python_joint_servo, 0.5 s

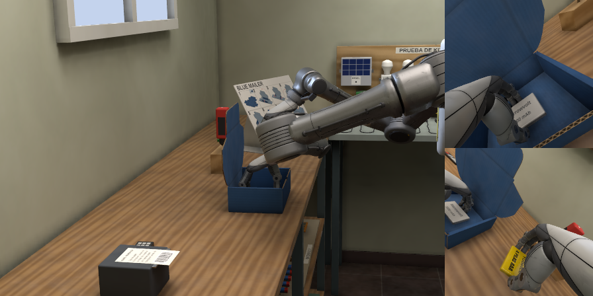R joints 37 38 -20 106 48 -83 10, 691 -239 122, 0 0 -100, 86 52 0, 57, tips 13 14 134, 25 87 135, 7 87 135, -12 87 131. L joints 64 30 -84 105 30 -91 109, 632 22 19, 0 0 -100, -96 -28 0, 55, tips 13 -15 133, 25 -87 136, 7 -87 135, -11 -87 132. Torso joints 720. Base. Camera -131 1713 566, 46 -86 -21, -89 -46 -3
right.servo_j([0.648, 0.660, -0.354, 1.845, 0.843, -1.456, 0.167])
right.gripper.move(0.057)
right.move_thumb(0.013, 0.014, 0.134)
right.move_index(0.025, 0.087, 0.135)
right.move_middle(0.007, 0.087, 0.135)
right.move_ring(-0.012, 0.087, 0.131)
left.servo_j([1.125, 0.527, -1.465, 1.835, 0.530, -1.580, 1.905])
left.gripper.move(0.055)
left.move_thumb(0.013, -0.015, 0.133)
left.move_index(0.025, -0.087, 0.136)
left.move_middle(0.007, -0.087, 0.135)
left.move_ring(-0.011, -0.087, 0.132)
torso.move(0.720)
base.move(0.000, 0.000, 0.000)

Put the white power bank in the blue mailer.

right.gripper.move(0.042)
right.move_thumb(0.012, 0.037, 0.130)
right.move_index(0.025, 0.075, 0.134)
right.move_middle(0.006, 0.080, 0.134)
right.move_ring(-0.011, 0.083, 0.131)
left.servo_j([1.125, 0.528, -1.465, 1.835, 0.530, -1.579, 1.905])
left.gripper.move(0.071)
left.move_thumb(0.012, -0.008, 0.134)
left.move_index(0.025, -0.094, 0.136)
left.move_middle(0.007, -0.098, 0.135)
left.move_ring(-0.011, -0.094, 0.132)
